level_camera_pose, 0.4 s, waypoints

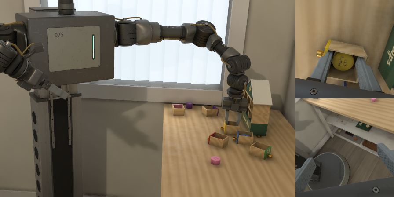R -281 364 1117, 60 62 51, 64 1 -77, 110. L 422 652 1598, 0 100 1, 99 0 -14, 42. Base. Camera 693, 1 32 95, 100 -4 0
R430591529560562551564501423110 L606663649500600501599500486042 B500500500

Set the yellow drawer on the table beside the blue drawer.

L606665649500600500599500487054
